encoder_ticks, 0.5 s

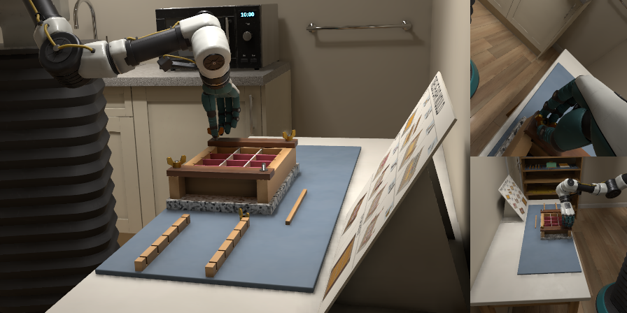R joints 21 36 82 75 -98 -76, 443 -350 110, 0 6 -100, 17 98 6, 8, tips 15 34 124, 22 58 126, 3 56 126, -12 50 122, -27 53 110. Torso joints 454. Base. Camera 397 -1719 387, 6 97 -24, 100 -8 -4
2290,2453,2981,2898,932,1180,8,15,34,124,22,58,126,3,56,126,-12,50,122,-27,53,110,454,0,0,2048

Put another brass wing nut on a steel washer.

2290,2452,2979,2897,932,1178,36,15,21,124,21,72,125,3,71,125,-12,70,122,-27,72,110,454,0,0,2048
